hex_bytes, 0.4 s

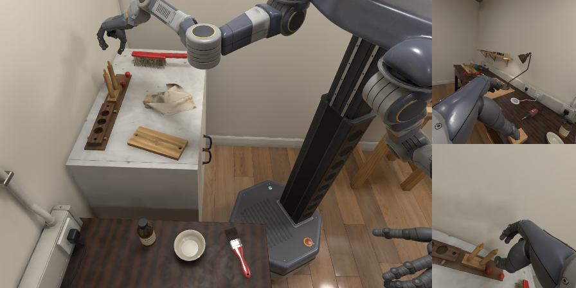R -357 551 930, -26 97 0, -95 -26 17, 38, tips 15 20 124, 24 74 125, 6 74 125, -10 40 66, -21 39 60. L 351 546 199, -83 54 9, 32 33 89, 96, tips 15 12 123, 21 -106 124, 4 -106 125, -13 -107 122, -28 -104 102. Base. Camera 779, 3 75 66, 100 -4 0

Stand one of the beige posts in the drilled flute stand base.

70585AA1A794782807ADF8008008017FF7EA80080A7CB8007F2800807800800800805804800800800800000800800800800800800800800800800800800800800800800800800
